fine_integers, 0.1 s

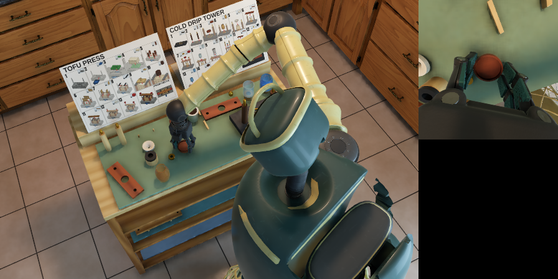R 662 -120 53, -1 0 -100, -91 -41 1, 56. Base. Camera -193 465 1627, 42 -36 -83, -71 -70 -6
66217,-12007,5256,26358,-17068,-156,5551,0,0,0

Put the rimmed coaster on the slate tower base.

65763,-13145,9229,26350,-17064,-156,4970,-3,2,2
